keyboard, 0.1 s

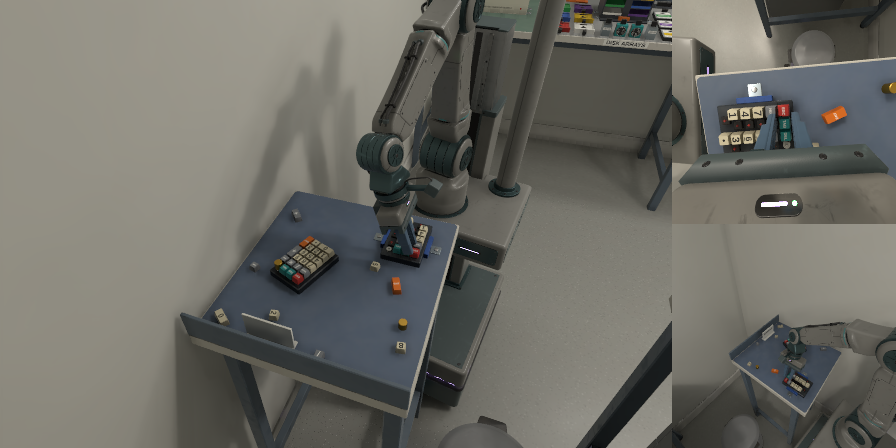R 127 664 679, 29 95 -11, -36 1 -93, 21. Base. Camera 1563, -3 66 75, 100 4 0

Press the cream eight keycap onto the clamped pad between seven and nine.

> a1 r5 s5 z6
